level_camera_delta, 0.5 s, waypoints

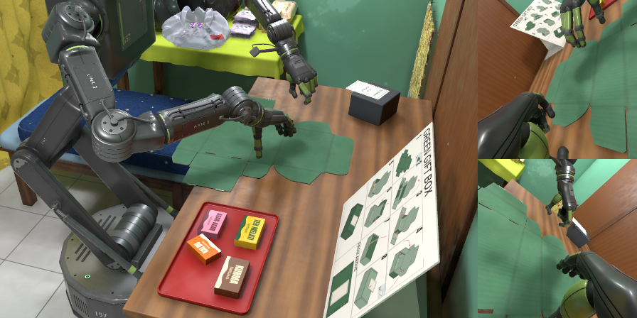R 99 755 1173, 21 97 7, 62 -19 76, 91, tips 15 -7 125, 21 100 125, 4 100 125, -13 100 122, -28 99 105. L 204 761 1417, 21 98 -6, -41 14 90, 32, tips 15 -14 110, 16 -79 111, 6 -43 74, -10 -40 66, -21 -39 60. Base. Camera 1615, 1 57 82, 100 -2 0

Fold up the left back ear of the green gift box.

R530500558479467509500t500500500i500500500m500500500r500500500l500502500 L508501496500506508501t500501499i500500499m500500500r500499500l500500499 B500500500
